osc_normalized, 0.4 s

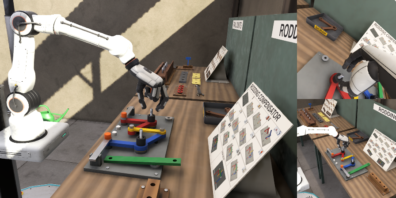R 661 35 970, 0 0 -100, 100 -6 0, 43, tips 21 34 177, 34 98 178, 9 99 178, -14 61 83, -32 59 75. Base. Camera 794 -997 1341, -13 94 -31, 99 14 2

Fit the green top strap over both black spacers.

[0.019, -0.484, 0.104, 0.004, -0.029, -0.619, 0.33, 0.000, 0.000, 0.000, 0.000, 0.000, 0.000, 0.000, 0.000, 0.000, -0.002, -0.009, 0.039, 0.002, -0.009, 0.035, 0.000, 0.000, 0.000]
